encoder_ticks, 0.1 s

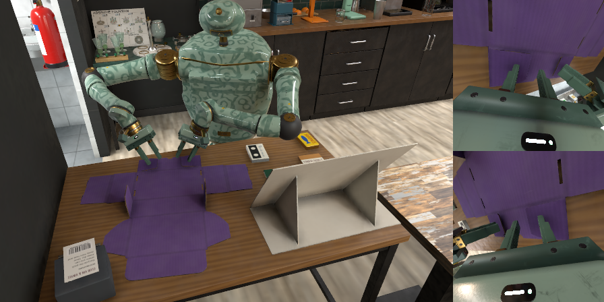R joints 83 74 -80 126 110 -65 52, 447 -222 34, 13 50 -85, 25 -85 -46, 38. L joints 88 10 -88 114 83 -85 146, 413 -112 34, 16 -45 -88, 25 -84 48, 38. Torso joints 191. Base. Camera 1403 231 739, -82 -15 -55, -17 99 -1
2988,2893,1138,3482,3301,1307,2636,38,3050,2164,1047,3343,2991,1078,3711,38,191,0,0,2048

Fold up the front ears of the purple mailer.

2982,2889,1135,3480,3295,1312,2635,39,3046,2164,1045,3340,2987,1081,3707,38,191,0,0,2048
